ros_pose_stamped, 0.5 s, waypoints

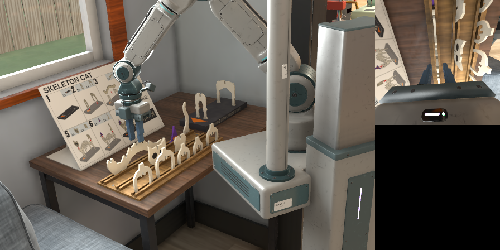R 360 396 861, -1 -1 -100, -86 -52 2, 28. Base. Camera -897 685 1430, 86 -32 -39, -37 -93 -7
pose: {position: {x: 0.3603, y: 0.3960, z: 0.8611}, orientation: {x: 0.871, y: -0.491, z: -0.004, w: 0.007}}
gripper: {position: 0.0276}
base: {forward: 0.0000, left: 0.0000, turn_left: 0.000}

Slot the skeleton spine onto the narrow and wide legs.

pose: {position: {x: 0.3589, y: 0.3984, z: 0.8325}, orientation: {x: 0.866, y: -0.500, z: -0.004, w: 0.002}}
base: {forward: 0.0002, left: 0.0000, turn_left: 0.000}
